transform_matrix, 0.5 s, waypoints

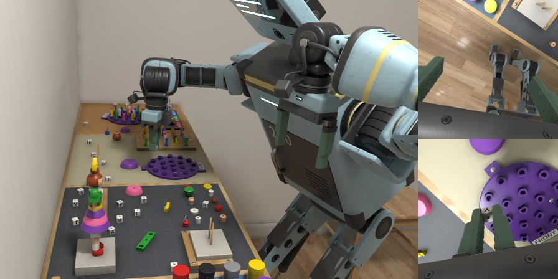R 391 -296 92, 0 0 -100, -69 -72 0, 13. L 321 244 280, 0 0 -100, 0 -100 0, 110. Base. Camera 876 809 576, -49 -80 -35, -86 50 8
right matrix: 0.722 -0.692 0.003 0.391 -0.692 -0.722 0.002 -0.296 0.001 -0.003 -1.000 0.092; gripper: 0.013
left matrix: 1.000 0.001 0.000 0.321 0.001 -1.000 -0.002 0.244 0.000 0.002 -1.000 0.280; gripper: 0.110
base: 0.000 0.000 0.000

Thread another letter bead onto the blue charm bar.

right matrix: 0.783 -0.623 0.002 0.391 -0.623 -0.783 0.000 -0.420 0.001 -0.001 -1.000 0.112; gripper: 0.007
left matrix: 1.000 0.001 0.000 0.321 0.001 -1.000 -0.001 0.244 0.000 0.001 -1.000 0.280
